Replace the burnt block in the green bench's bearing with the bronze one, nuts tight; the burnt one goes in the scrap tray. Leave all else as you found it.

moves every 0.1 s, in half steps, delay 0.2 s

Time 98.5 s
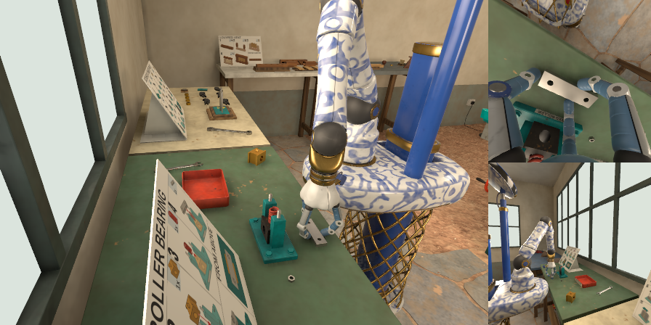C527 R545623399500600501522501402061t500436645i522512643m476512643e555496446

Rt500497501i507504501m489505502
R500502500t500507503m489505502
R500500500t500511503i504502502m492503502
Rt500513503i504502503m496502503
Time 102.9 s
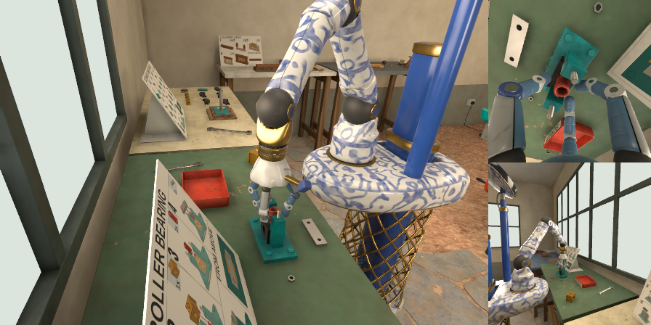C527 R515605392500600501402500478029t500463648i513507641m487508641e554496446

Rt500508499i494497496m506497496
Rt500508499i494497496m506497496
Rt500508499i494497496m506497496
Ri494496496m506497496
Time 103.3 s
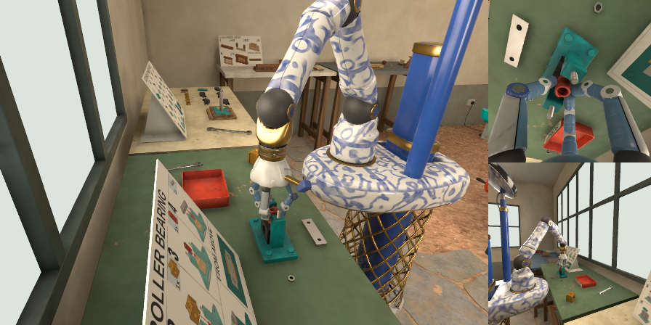C527 R515605392500600501402500478016t500470647i507505637m492504637e554496446

R498496500t500508499m506497496
R498492500t500510497m505497496
R500486500t500512496
R500478500
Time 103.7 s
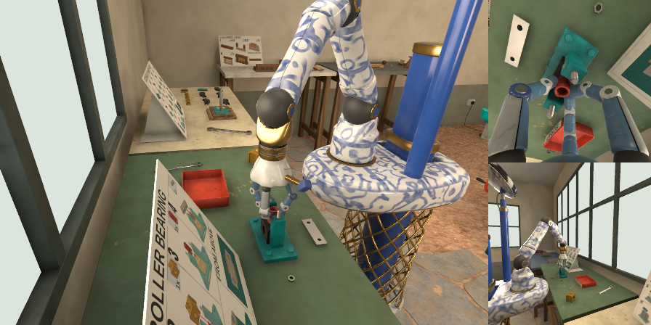C527 R515604392500600501402500478013t500471649i507504637m494504636e554496446

R498468500t500512496i495496496
R500458500t500512496
R506448497
R513446492
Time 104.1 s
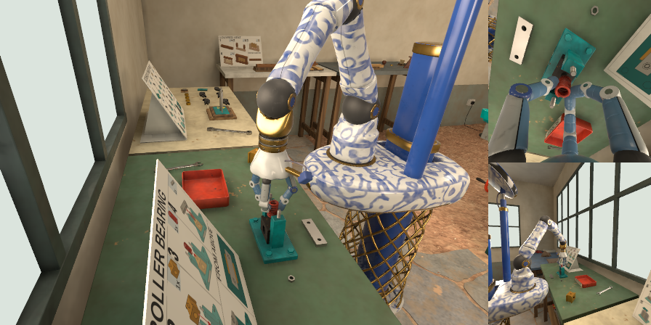C527 R515596392500600500402500478013t500472648i506505637m493505636e557494448

R534456479t500512496i497497497m504497497
R554470466500500498500
R573494456
R582520450e511502480
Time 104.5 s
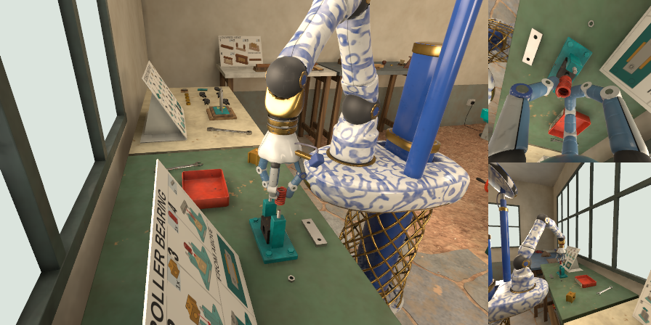C527 R521588388500600500402500479013t500473648i507506637m494506636e562491449

R575550455
R564574463
R547588473
R530592482
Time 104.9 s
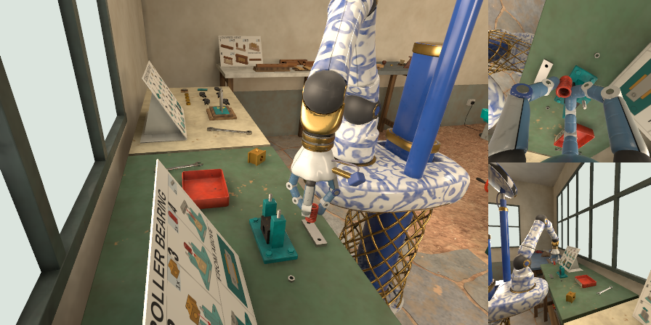C527 R537598378500600501402500479014t500473648i507506637m494506636e563494442

R517580492
R508562497
R502540500
R498524502
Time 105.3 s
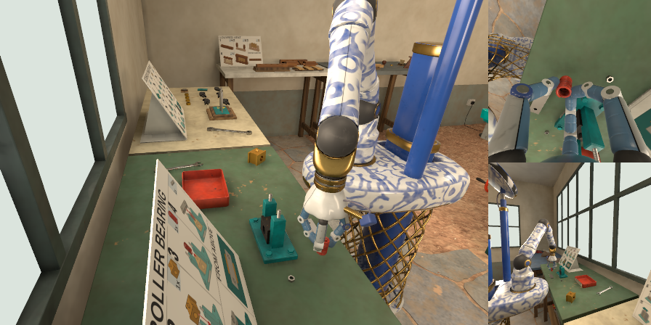C527 R542617375500600500402501478014t500473648i507506637m494506636e560500434

R498512502
R500504500
hold
R500500500
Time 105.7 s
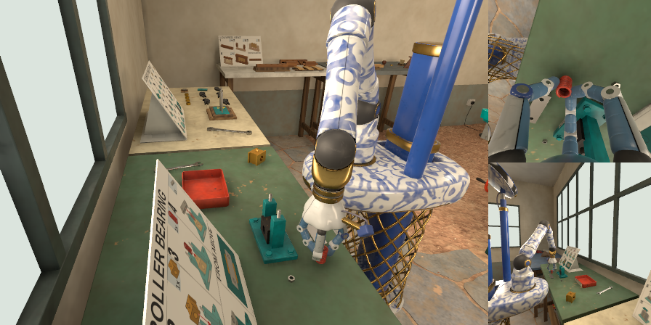C527 R542619375500600500402500478014t500473648i507506637m494506636e559501432

hold
hold
Rt500502499i498498498m502498498
Rt500499500i499500500m501500500
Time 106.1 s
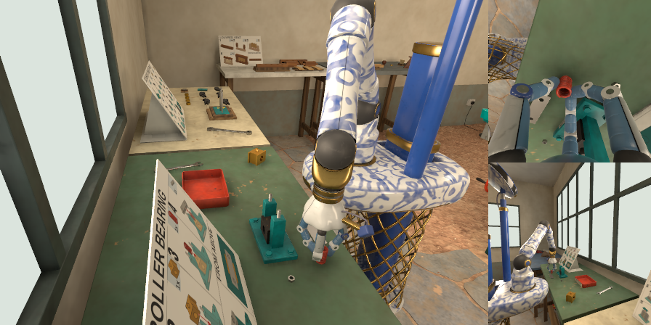C527 R542619375500600500402500478014t500473648i507506637m494506636e559501432

Ri501501500m499501500
Rt500499500i502501500m498501500
Rt500498501i502501500m498501500
Rt500497501i503501500m497501500
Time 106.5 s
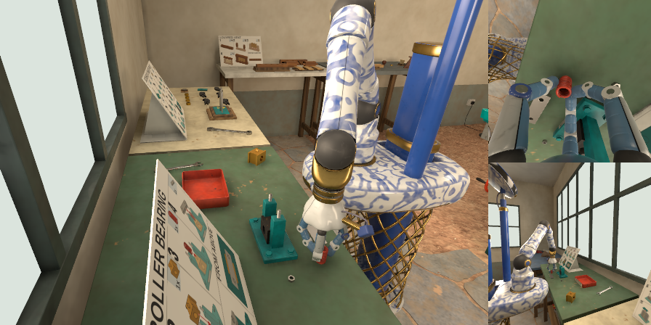C527 R542619375500600500402500478017t500471648i508507637m493507637e559501432

Rt500486501i509504498m491504498
Rt500476500i517508497m483509497
Rt500472498i524512506m475513506
Rt500474498i528515512m474514511
